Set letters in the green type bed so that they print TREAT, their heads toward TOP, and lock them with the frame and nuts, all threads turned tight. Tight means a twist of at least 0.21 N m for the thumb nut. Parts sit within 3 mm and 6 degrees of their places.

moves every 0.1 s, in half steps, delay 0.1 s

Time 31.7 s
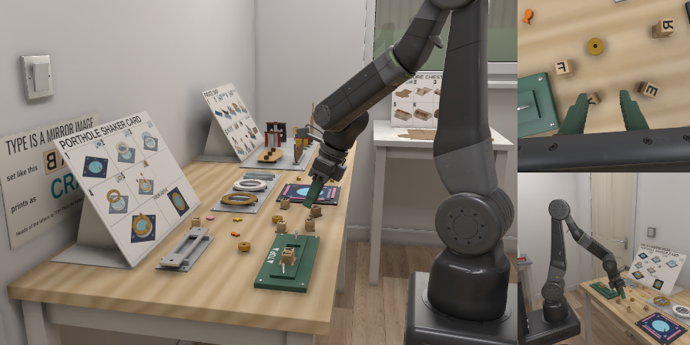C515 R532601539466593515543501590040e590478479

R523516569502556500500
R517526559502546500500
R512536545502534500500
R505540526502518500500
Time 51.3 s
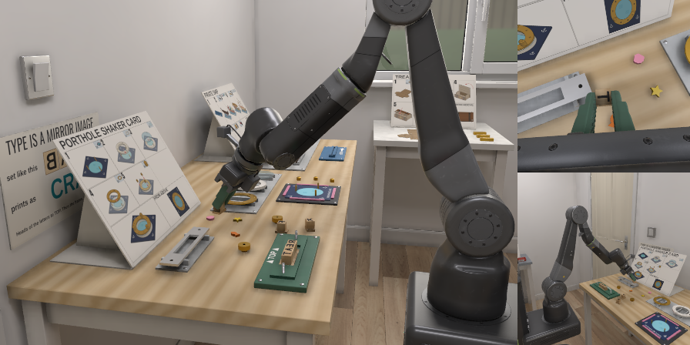C515 R478596522450581531546495589019e566484478

R523500483502462498500
R523500483502462498500
R525500481502462498500
R525500479502460498500
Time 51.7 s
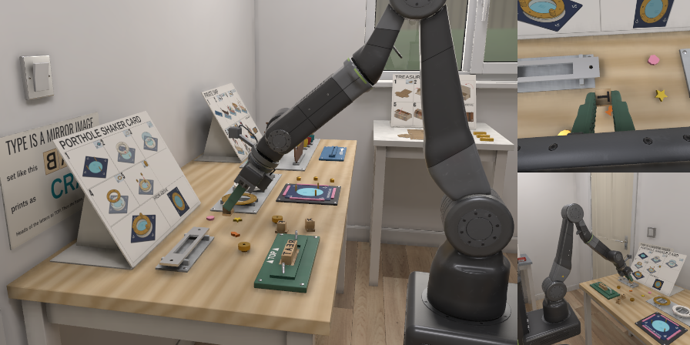C515 R483596519444581516518493598019e572482477

R527500477502458498500
R533498476502450498500
R539500474502442500500
R541498472502438502500
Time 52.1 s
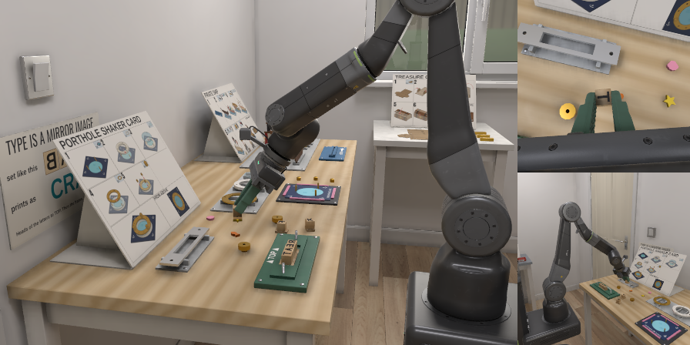C515 R489596514442582499486491599019e577480479

R544498470502436500500
R548498468502436500500
R552500471502436500500
R554502471502436500500
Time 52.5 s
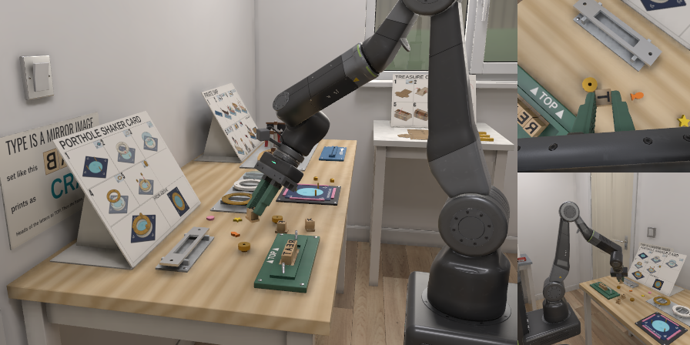C515 R499595508447581474443489581019e580480482

R556504471502436500500
R556506471500438502500
R555508473500444502500
R553514475502452500500
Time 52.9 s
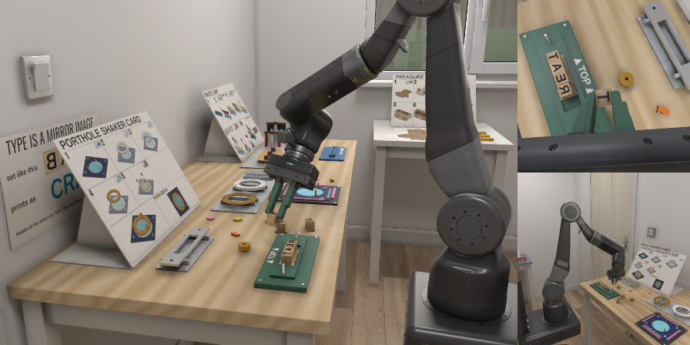C515 R510596501463581454412487546019e579481484

R545520476502464500500
R531530484500482500500
R516532493
R506520498
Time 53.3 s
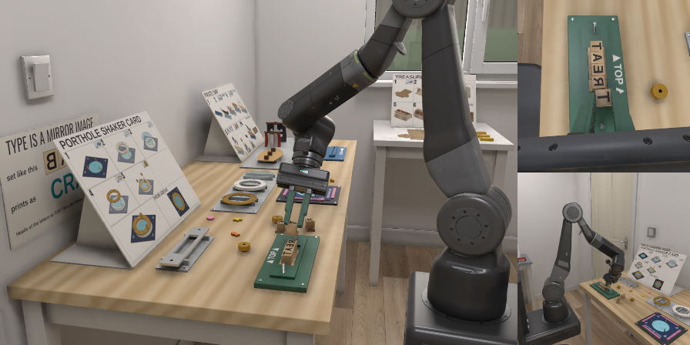C515 R519601497476581446403486522019e577482486

hold
hold
R502500498
R500504494
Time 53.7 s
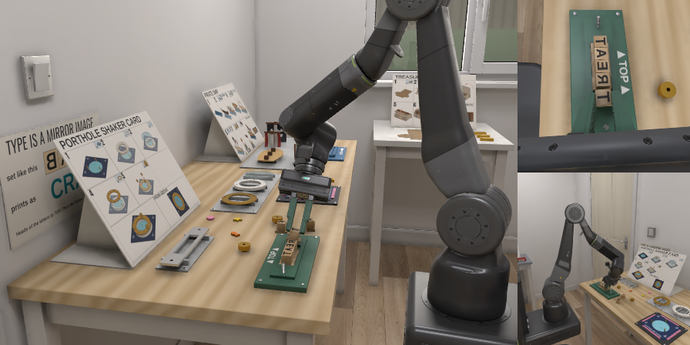C515 R520603497476581446403486522019e575482487

R499510490498500500500
R498512492
R500510496
R502506496
